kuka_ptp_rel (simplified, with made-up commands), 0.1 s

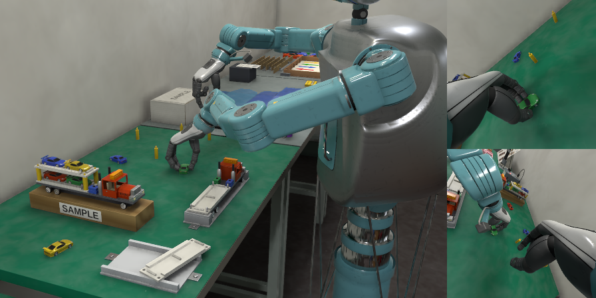R joints 77 70 -64 125 72 -64 25, 471 -248 169, 0 1 -100, 87 50 0, 12, tips 15 28 125, 15 66 126, 6 43 74. L joints 74 -6 -87 72 28 -79 79, 532 -107 17, 0 0 -100, -100 6 0, 24, tips 15 -27 125, 24 -66 125, 6 -66 125. Torso joints 264. Base. Camera 407 1248 589, 1 -93 -36, -100 -1 1

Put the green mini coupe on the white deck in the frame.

R: GRIP(12.0)
L: GRIP(6.9)
L: SET_thumb({thumb_x -0.2, thumb_y -3.5, thumb_z -1.3})
L: SET_index({index_x 0.2, index_y 1.6, index_z -1.3})
L: SET_middle({middle_x 0.3, middle_y 1.3, middle_z -1.2})
